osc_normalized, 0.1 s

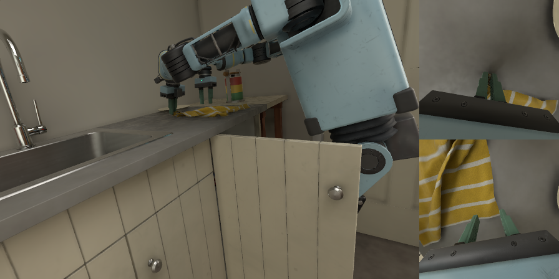R 567 -100 955, 0 14 -99, 100 -8 -1, 46. L 636 85 940, 24 -2 -97, -8 -100 0, 8. Base. Camera -94 836 1064, 56 -78 -26, -83 -55 -12

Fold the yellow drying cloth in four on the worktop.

[0.004, -0.001, -0.001, 0.000, 0.000, 0.000, 0.17, 0.000, 0.000, 0.000, 0.000, 0.000, 0.000, 0.89, 0.000, 0.000, 0.000]
